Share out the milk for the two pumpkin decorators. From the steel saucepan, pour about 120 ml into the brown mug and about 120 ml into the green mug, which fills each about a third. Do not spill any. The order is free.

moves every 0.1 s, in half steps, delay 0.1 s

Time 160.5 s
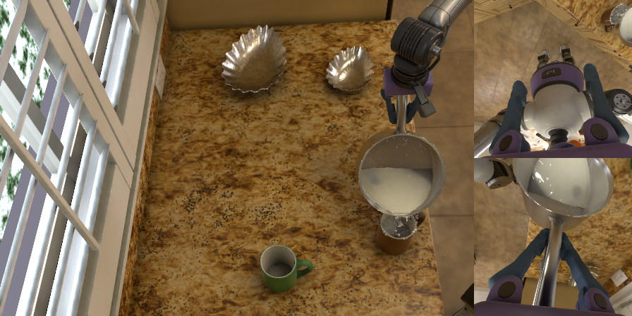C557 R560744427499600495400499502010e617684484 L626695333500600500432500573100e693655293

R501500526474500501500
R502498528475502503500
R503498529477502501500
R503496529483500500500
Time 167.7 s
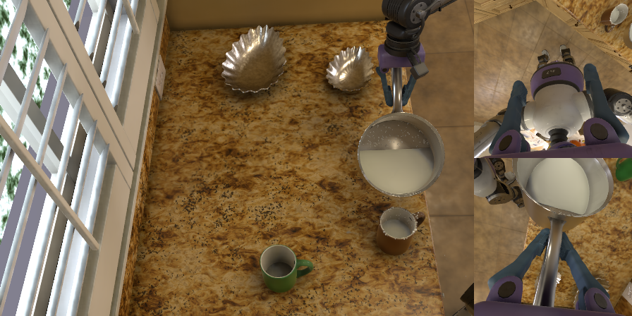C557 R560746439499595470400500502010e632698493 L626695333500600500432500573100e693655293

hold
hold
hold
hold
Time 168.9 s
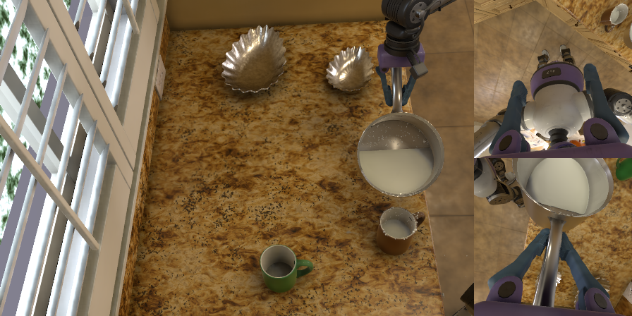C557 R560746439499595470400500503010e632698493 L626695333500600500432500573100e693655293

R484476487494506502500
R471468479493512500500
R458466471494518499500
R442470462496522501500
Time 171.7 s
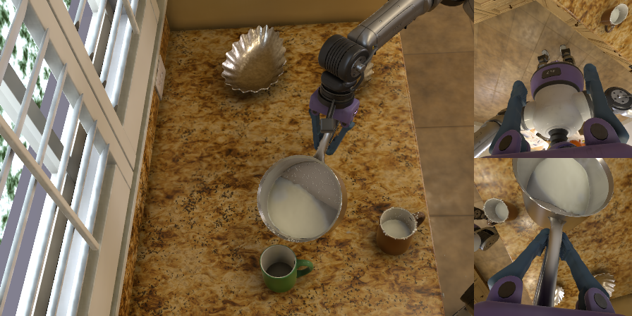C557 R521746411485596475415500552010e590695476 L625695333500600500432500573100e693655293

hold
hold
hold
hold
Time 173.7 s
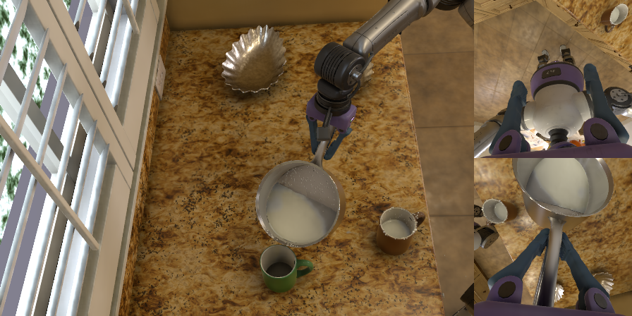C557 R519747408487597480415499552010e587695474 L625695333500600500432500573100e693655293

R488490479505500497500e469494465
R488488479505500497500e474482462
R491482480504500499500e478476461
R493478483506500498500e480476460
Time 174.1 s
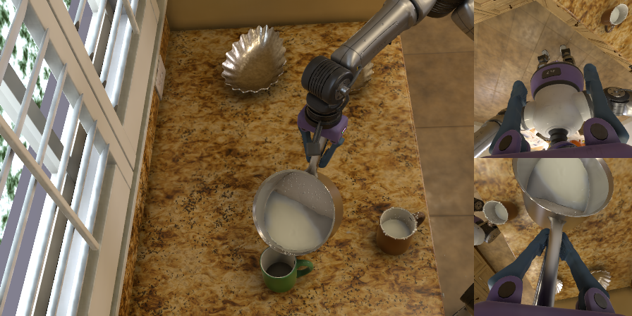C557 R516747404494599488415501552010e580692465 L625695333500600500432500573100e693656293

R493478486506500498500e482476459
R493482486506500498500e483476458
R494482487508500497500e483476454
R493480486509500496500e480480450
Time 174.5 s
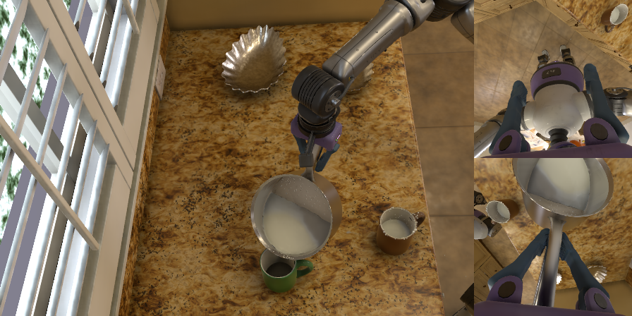C557 R514744401499600497414500552010e577685456 L625695333500600500432500573100e693655293

R491480484511500495500e480482446
R493482483511500495500e480484446
R493484483508500497500e483488451
R493484486506500498500e485492457
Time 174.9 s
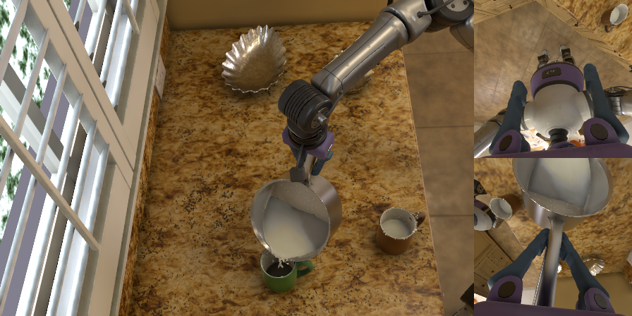C557 R512742397506600508414501552010e573681443 L625695333500600500432500573100e693655293

R495486489506500498500e486496461
R496488491504500499500e487498467
R497488492503500501500e489498474
R499488491503500501500e489498476
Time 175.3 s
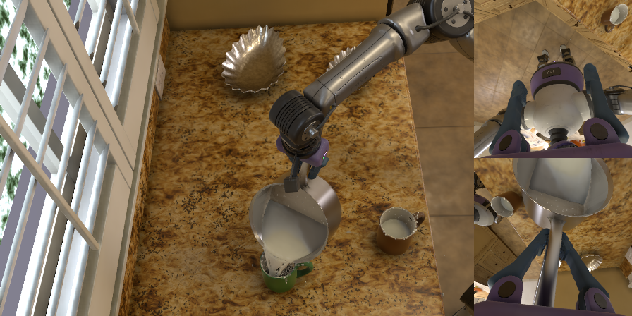C557 R511740395509599514414500552010e571680434 L625695333500600500432500573100e693656293

R499488491503500501500e488498479
R498492494502500499500e489500481
R497492495502500499500e492500481
R499490496e491500484
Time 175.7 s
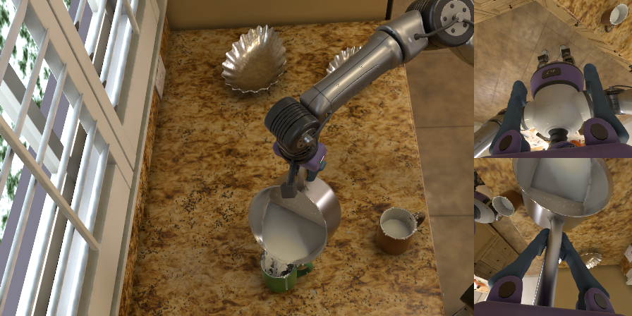C557 R510740393511598518414501552010e569680430 L626695333500600500432500573100e693656293

R499490496501500502500e494500487
R501492497501500502500e493500490
hold
hold
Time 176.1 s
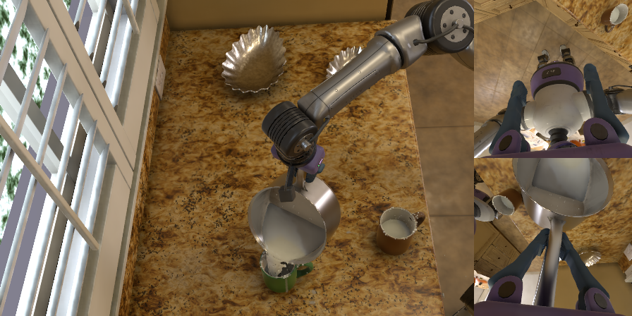C557 R509739392512597520414500552010e569680427 L626695333500600500432500573100e693656293

R506498508492500503500
R511502516487500506500
R515504526481500511500
R519504528477500513500
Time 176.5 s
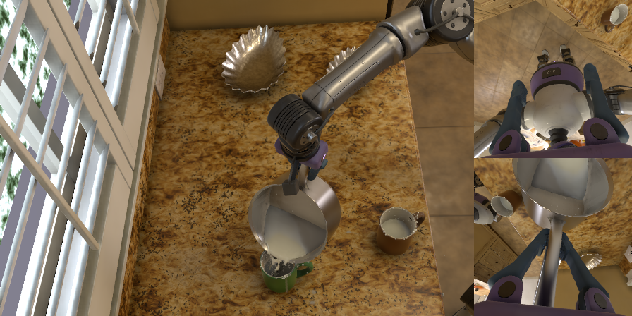C557 R511740395508599514414500552010e570680433 L625695333500600500432500573100e693656293

R519498528476500511500
R518490526476500511500
R517484525479500512500
R518482526482500510500
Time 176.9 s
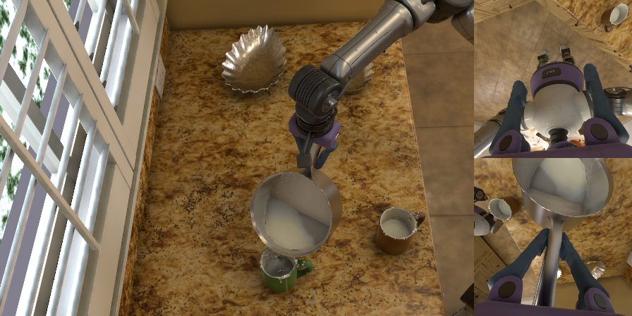C557 R515741402498600497414500552010e578685456 L625695333500600500432500573100e693656293

R518484526486500507500
R516486523489500505500
R512490518491500504500
R510494510
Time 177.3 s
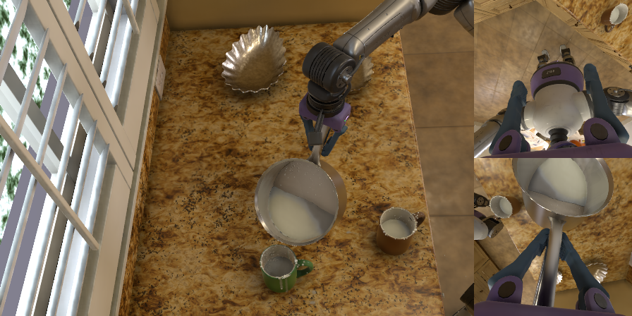C557 R518739407494599490415500552010e581689464 L626695333500600500432500573100e693656293

R506496505495500503500
hold
hold
hold
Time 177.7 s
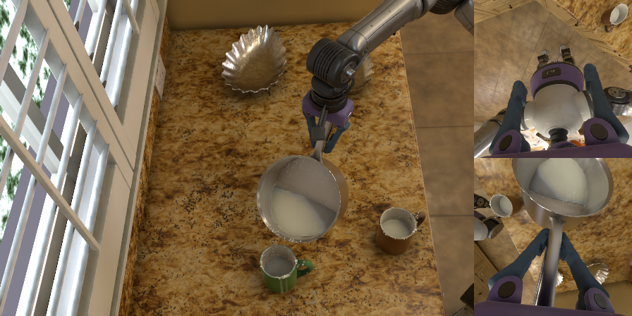C557 R519739408494599489415500552010e582692468 L626695333500600500432500573100e693656293

hold
R500492500495500503500
hold
hold
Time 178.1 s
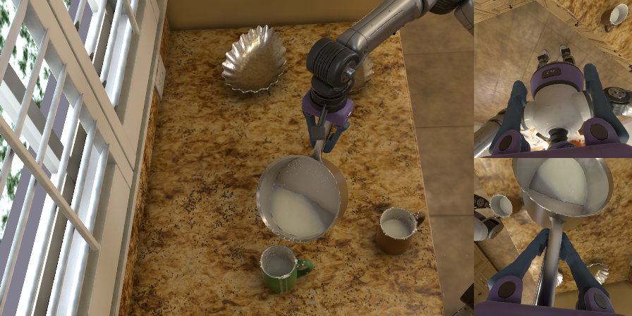C557 R519739408493599488415500552010e582692468 L626695333500600500432500573100e693656293

hold
hold
hold
hold
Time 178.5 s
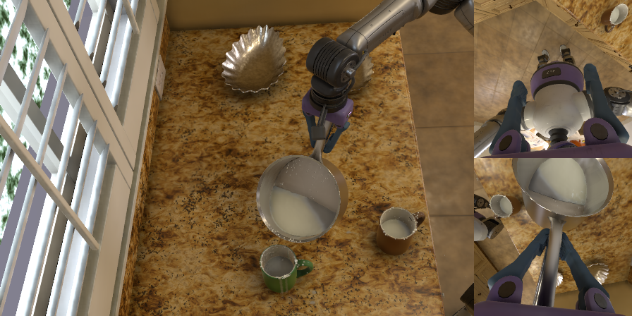C557 R519739408493599488415500552010e582692468 L625695333500600500432500573100e693656293

hold
hold
hold
hold
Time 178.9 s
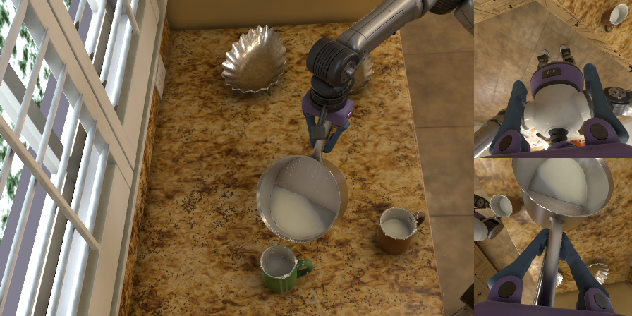C557 R519739408493599488415500552010e582692468 L625695333500600500432500573100e693656293

R500496500495502503500
R498500504493506505500
R497506509492508506500
R493512515490514507500
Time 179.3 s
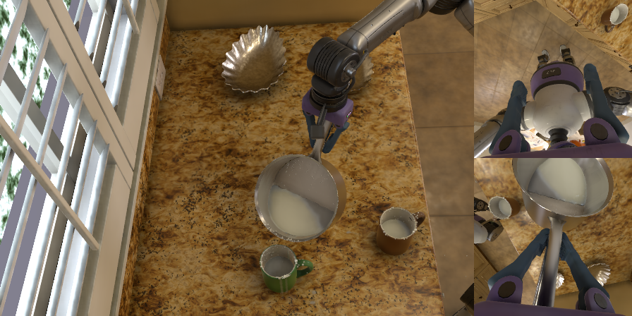C557 R518740409492599487416500555010e583693469 L626695333500600500432500573100e693656293

R489520520487518509500
R487526523485522510500
R486530522484526511500
R485534520483528514500
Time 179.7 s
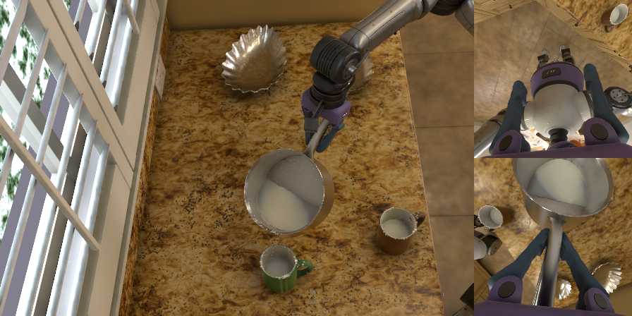C557 R516747414483597481426500567010e586699475 L625695333500600500432500573100e693656293

R483536521484530516500
R483534521485530517500
R482534520485528517500
R480536516488528518500
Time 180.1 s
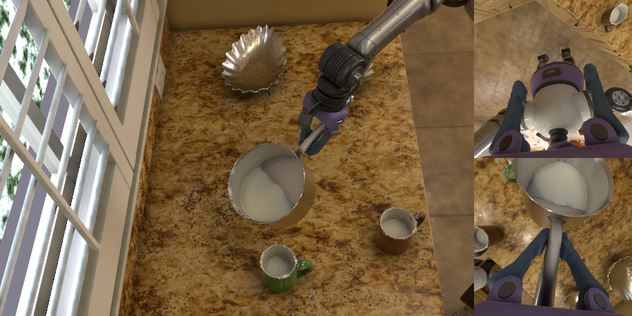C557 R512757418467592477443500582010e592699480 L625695333500600500432500573100e693656293

R480536514489530520500
R478538510489528520500
R477536509489528520500
R474538508490528521500
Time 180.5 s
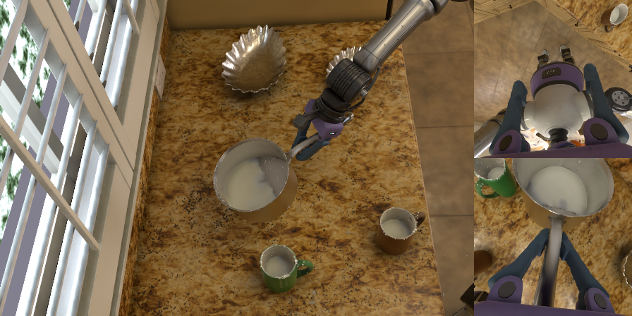C557 R507767421451585481464500593010e594696480 L626695333500600500432500573100e693656293

R473538506493526522500
R471538503495526521500
R470536502495526521500
R471534503496522519500
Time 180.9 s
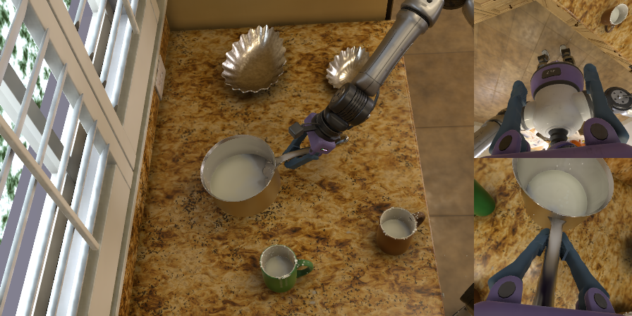C557 R500777423437577491487500599010e589700478 L625695333500600500432500573100e693656293

R473530504498518518500
R480526502499514516500
R486522500499510513500
R493520500500506510500
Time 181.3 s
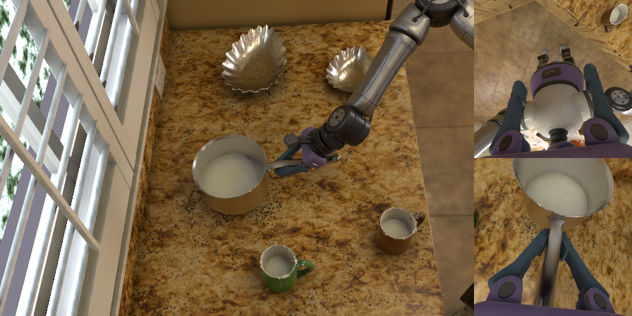C557 R495785424430571499500501600010e584711477 L625695333500600500432500573100e693656293

R497518499
R500514500
R501514502
R500512500
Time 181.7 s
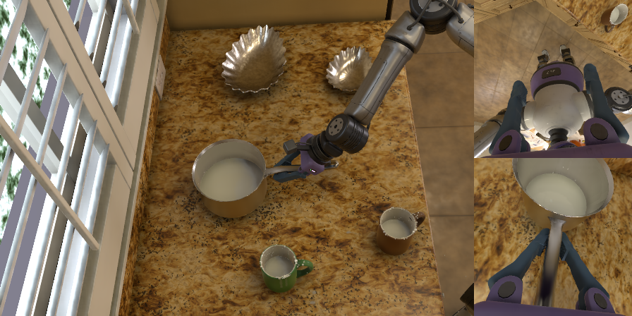C557 R494791424429570500502501600010e582715477 L625695333500600500432500573100e693656293

R502510499
R500504500
R500502500
R502500499503500505500
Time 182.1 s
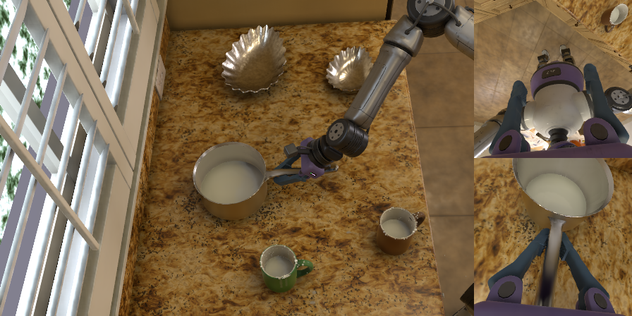C557 R494794424428569501502501600010e581717476 L626695333500600500432500573100e693656293

hold
R501496502499500503500
R501496502
hold
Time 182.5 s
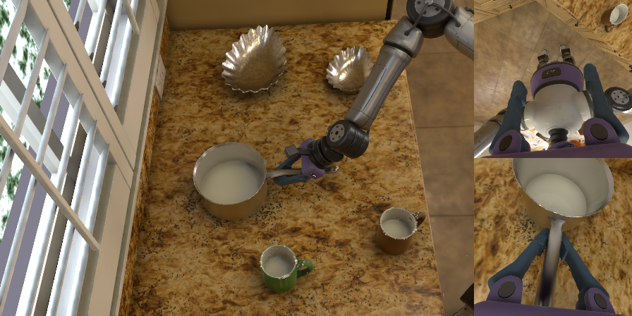C557 R494794424428569501502500600010e581717476 L626695333500600500432500573100e693656293

R500500500502502499540
R500500500502502499540
R500500500501500502540
R500498500501500502540
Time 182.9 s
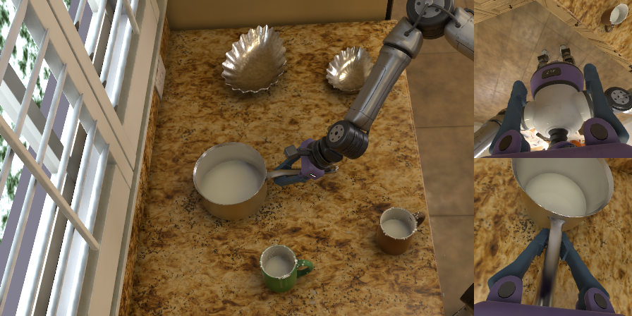C557 R494794424428569502502500600018e580718476 L626695333500600500432500573100e693656293

R502502499500500500526
hold
R502500499500500500505
R507488500
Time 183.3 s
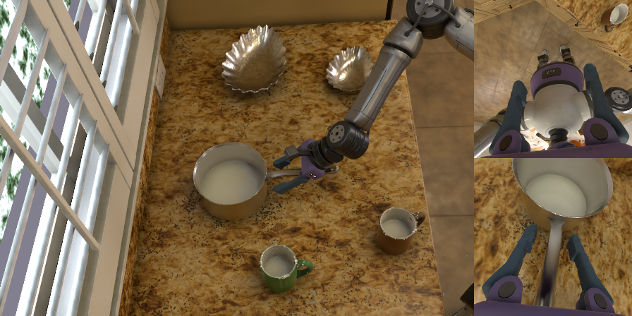C557 R494794424428569502502499600058e580718476 L626695333500600500432500573100e693656293

R514472500500500500511
R526450499
R536432499500500500514
R543422499
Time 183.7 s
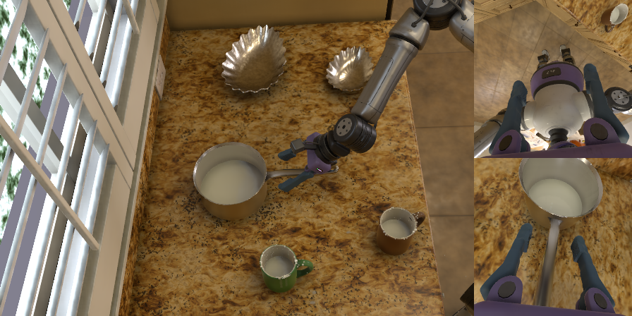C557 R499784423427569502502499600083e585709478 L626695333500600500432500573100e693656293

R546418500499500498512
R543420499
R538428498500500500505
R529446500e533458502
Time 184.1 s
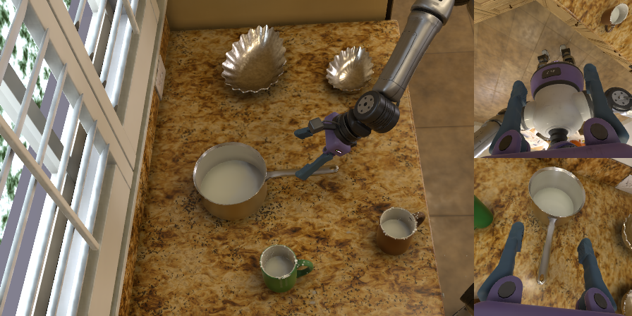C557 R508768423428569502502500600099e592699480 L626695333500600500432500573100e693656293

R517466500
R507484500
hold
hold
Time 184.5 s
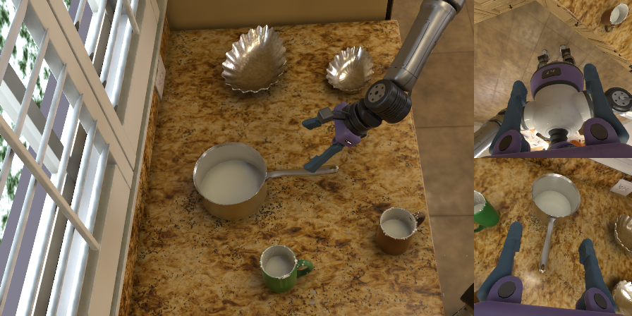C557 R512762423428569502502500600100e598693480 L626695333500600500432500573100e693655293

hold
hold
hold
hold
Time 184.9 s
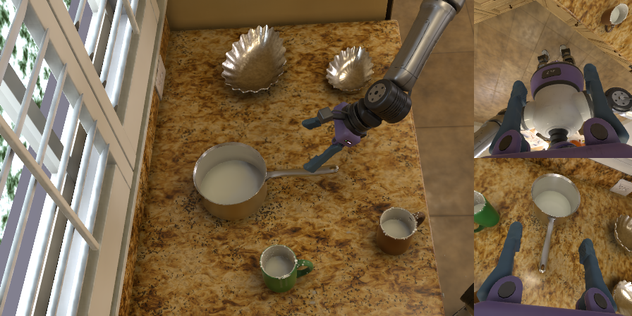C557 R511762423428569502502500600100e598693480 L626695333500600500432500573100e693655293

R499502503
hold
hold
hold
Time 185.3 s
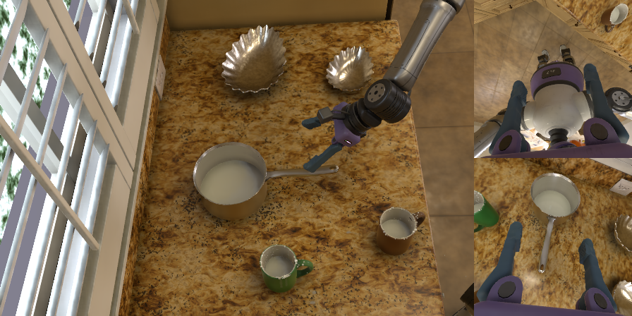C557 R511762423428569502502500600100e598693480 L626695333500600500432500573100e693655293

hold
hold
hold
hold
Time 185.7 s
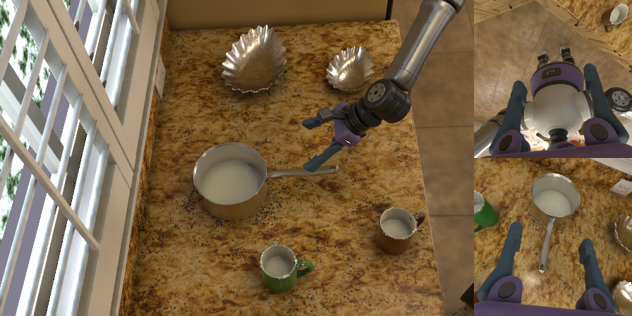C557 R511762423428569502502500600100e598693480 L626695333500600500432500573100e693655293

hold
hold
hold
hold
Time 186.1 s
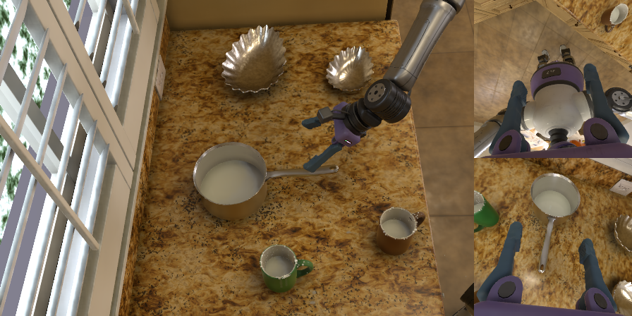C557 R511762423428569502502500600100e598693480 L626695333500600500432500573100e693655293

hold
hold
hold
hold
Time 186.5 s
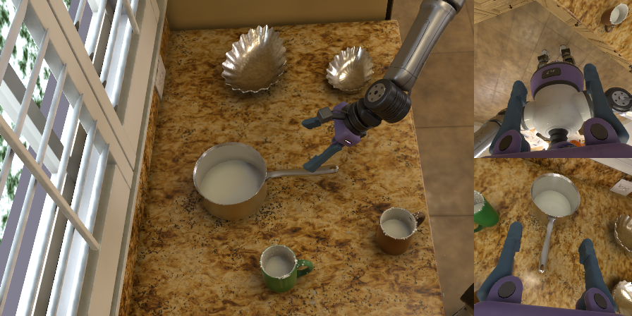C557 R511762423428569502502500600100e598693480 L626695333500600500432500573100e693655293

done
